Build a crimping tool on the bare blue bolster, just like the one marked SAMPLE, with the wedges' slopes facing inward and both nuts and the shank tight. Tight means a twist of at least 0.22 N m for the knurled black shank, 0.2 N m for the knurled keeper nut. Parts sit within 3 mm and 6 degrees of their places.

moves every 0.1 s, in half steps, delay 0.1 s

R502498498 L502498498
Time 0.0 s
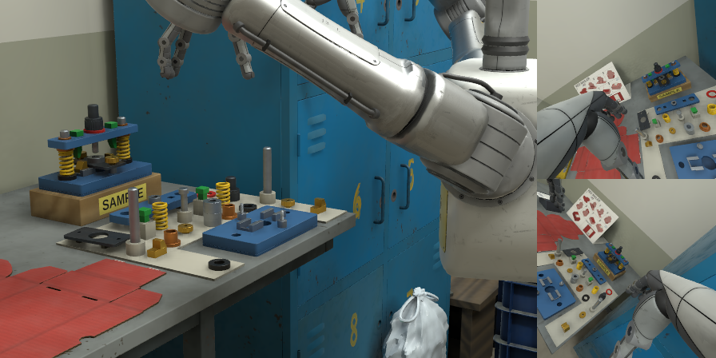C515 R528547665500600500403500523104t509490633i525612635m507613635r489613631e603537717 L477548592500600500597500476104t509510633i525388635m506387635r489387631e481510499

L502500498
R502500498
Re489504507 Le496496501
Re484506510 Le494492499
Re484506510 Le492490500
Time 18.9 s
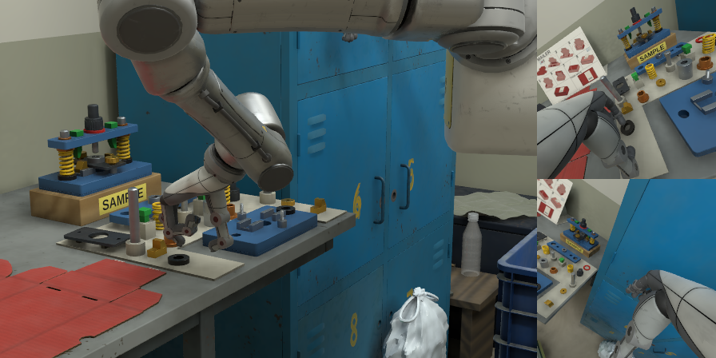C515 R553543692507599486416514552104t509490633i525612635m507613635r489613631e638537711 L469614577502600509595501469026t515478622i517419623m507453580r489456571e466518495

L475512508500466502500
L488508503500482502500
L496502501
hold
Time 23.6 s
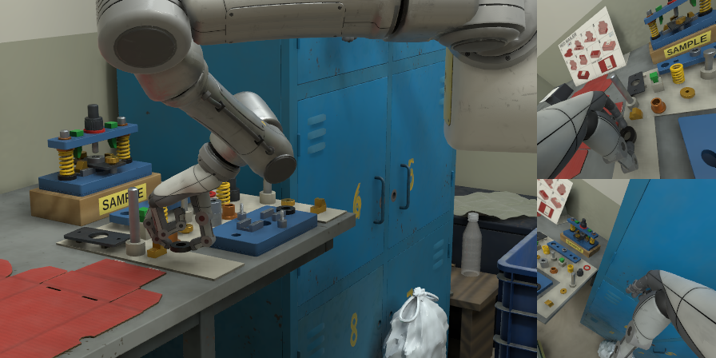C515 R553543692507599486416513552104t509490633i525612635m507613635r489613631e638538711 L466613580499600509599502488016t516472622i518428624m507452568r489454560e465518502

L554486549500508500500t500491497e493506561
L559492552500510500500t500491497e496510566
L558496551500510500500t500491498e499512568
L556498547500510498500t500491498e501514561
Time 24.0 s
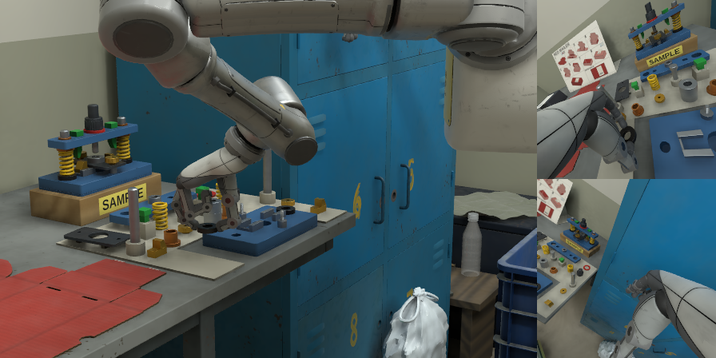C515 R553543692507599486416513552104t509490633i525612635m507613635r489613631e638538711 L478610591500600509598502481016t516471622i518428624m507452568r489454560e464520515

L543506536500508498500t500491498e503516549
L528512523t500491498
L512510508502502500500t500491498
Lt500491498
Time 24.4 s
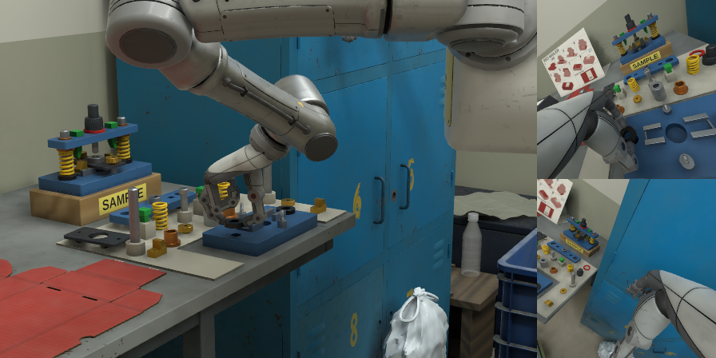C515 R553543692507599486416513552104t509490633i525612635m507613635r489613631e637538711 L486612598501600508597501477016t516472622i518428624m507452568r489454560e465523523

Lt500491497
L502498498t500491497
Lt500491498
Lt500491498
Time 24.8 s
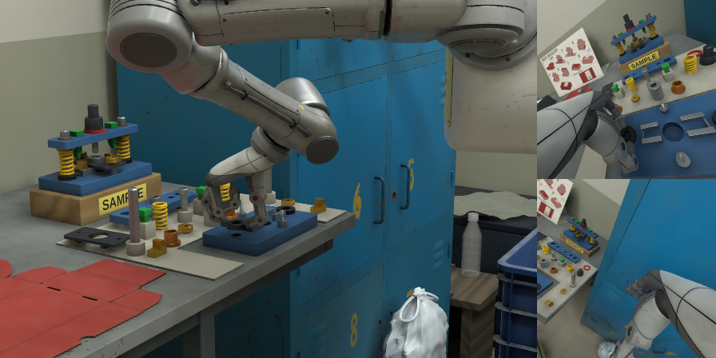C515 R553543692507599486416513552104t509490633i525612635m507613635r489613631e638538711 L486612598501600509597501476016t516471622i518428624m507452568r489454560e465524522

Lt500491498
Lt500491498
Lt500491498
Lt500491498
Lt500491497
L502504498t500491497
L502512500500500502500t500491498
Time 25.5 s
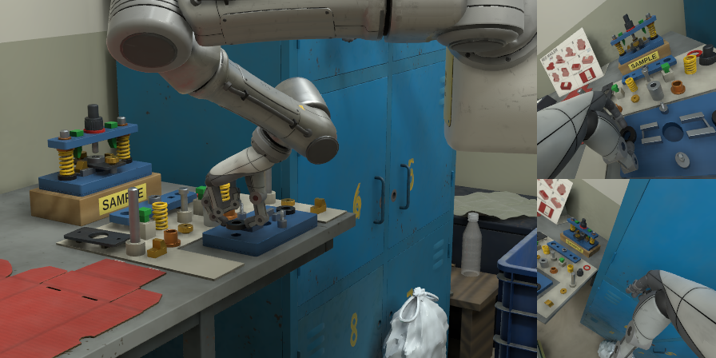C515 R553543692507599486416513552104t509490633i525612635m507613635r489613631e638538711 L486613598501600509597501476016t516471622i518428624m507452568r489454560e465524522

L502514500t500491498
L502512498t500491498
L502506498t500491498
L502502498500500500500t500491498
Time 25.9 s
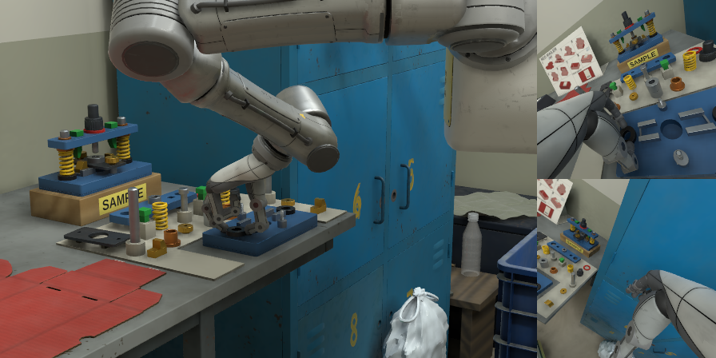C515 R553543692507599486416513552104t509490633i525612635m507613635r489613631e638538711 L486615598500600509597502476016t516472622i518428624m507452568r489454560e465526523

Lt500491498
Lt500491497
Lt500493498i501507498
Lt500498499i500502499
L500500498t500501500i500499500
hold
L502498498i500499500
L502490498t500501500i500499500
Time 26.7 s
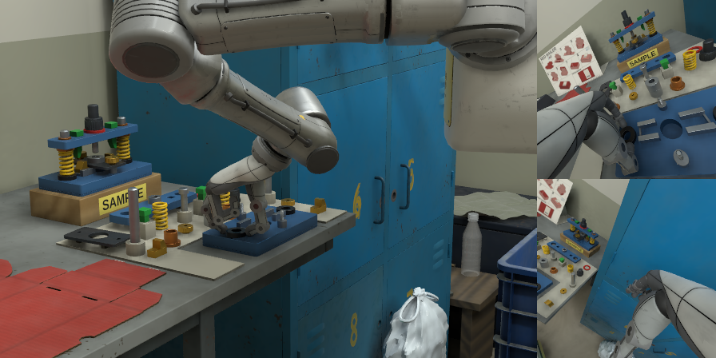C515 R553543692507599486416513552104t509490633i525612635m507613635r489613631e638538711 L486616598500600509597502476018t516473622i518427624m507452568r489454560e465527523

L502478498t499503500i499497500e498478502
L502474498t499505500i499494500m500501503r500501503
L502476500m500501507r500501506
L502484500m500502508r500501506
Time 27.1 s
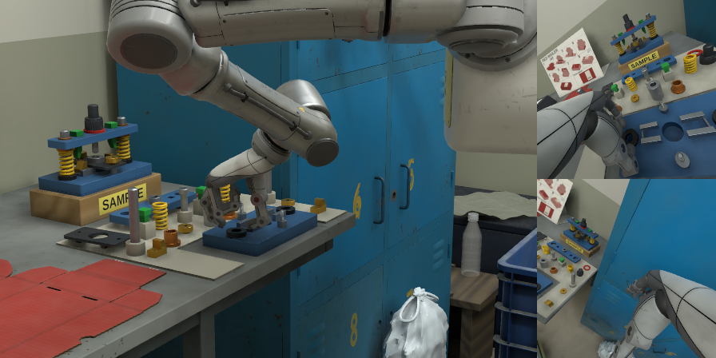C515 R553543692507599486416513552104t509490633i525612635m507613635r489613631e637538711 L486612598500600509597502476022t515476622i517423624m507452569r489454561e465524523

Lm500500507r500501506
Lm500500505r500501505
hold
Lm500500502r500501502
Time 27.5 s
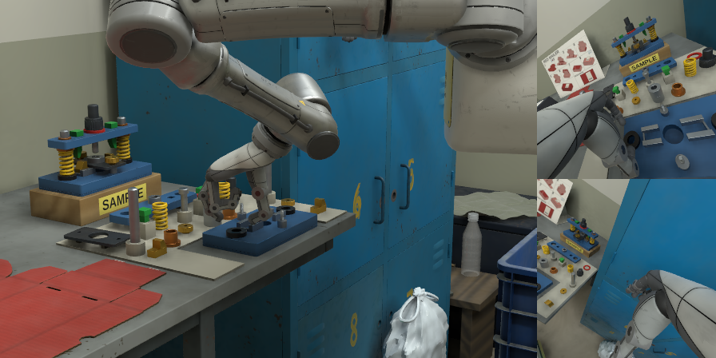C515 R553543692507599486416513552104t509490633i525612635m507613635r489613631e637538711 L486610598500600509597502476025t515478622i517420624m507453579r489456570e465522523

Lt499502503i499497504
Lt498510509i499486510
Lt495522512i499475511
Lt495526507i501475505
Lt496520501i501487500
